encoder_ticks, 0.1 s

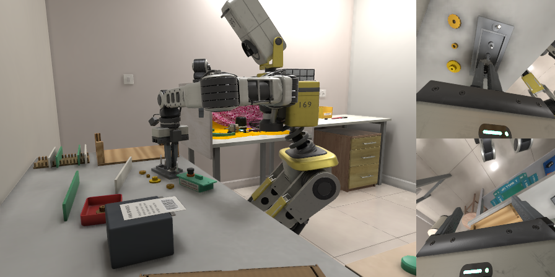R joints 100 52 -76 130 -71 103 -99, 309 -171 915, 0 0 -100, 0 100 0, 110. L joints 90 51 -94 113 -92 86 9, 405 193 785, 0 0 -100, -81 -59 0, 10. Torso joints 261. Base. Camera 284 1124 1022, 0 -99 -17, -100 1 -2
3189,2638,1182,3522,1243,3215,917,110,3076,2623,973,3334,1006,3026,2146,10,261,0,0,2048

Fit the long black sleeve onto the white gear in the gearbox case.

3189,2637,1182,3521,1243,3215,917,110,3075,2623,972,3335,1005,3025,2147,22,261,0,0,2048
